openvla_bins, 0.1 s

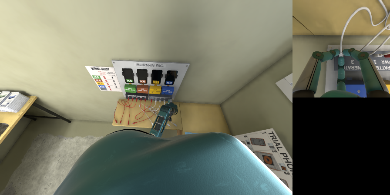R 199 54 860, 5 -30 95, -84 -52 -12, 13, tips 0 -14 152, 12 7 152, -14 8 151. Base. Head -30 57. Camera 855, 0 -54 -84

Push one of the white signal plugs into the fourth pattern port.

128 126 130 128 128 128 1 128 128 128 128 128 128 128 128 128 128 128 128 128 128
